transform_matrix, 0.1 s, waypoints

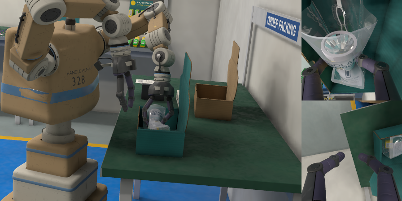R 369 -271 976, 21 0 -98, 0 100 0, 28, tips 0 -23 146, 0 21 146. L 404 -12 848, 8 -25 -97, 96 29 0, 31, tips 0 9 145, 0 -38 146. Base. Camera 789 -1529 1347, -26 93 -26, 95 29 8
right matrix: -0.978 -0.003 0.208 0.369 -0.003 1.000 0.002 -0.271 -0.208 0.002 -0.978 0.976; gripper: 0.028; thumb: 0.000 -0.023 0.146; index: 0.000 0.021 0.146
left matrix: -0.284 0.956 0.077 0.404 0.923 0.294 -0.247 -0.012 -0.259 0.001 -0.966 0.848; gripper: 0.031; thumb: 0.000 0.009 0.145; index: 0.000 -0.038 0.146
base: 0.000 0.000 0.000

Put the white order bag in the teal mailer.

right matrix: -0.978 -0.005 0.211 0.368 -0.004 1.000 0.005 -0.271 -0.211 0.004 -0.978 0.976; thumb: 0.000 -0.022 0.146; index: 0.000 0.022 0.147
left matrix: -0.283 0.955 0.085 0.404 0.916 0.296 -0.271 -0.010 -0.284 0.002 -0.959 0.823; gripper: 0.017; thumb: 0.000 -0.011 0.134; index: 0.000 -0.002 0.136
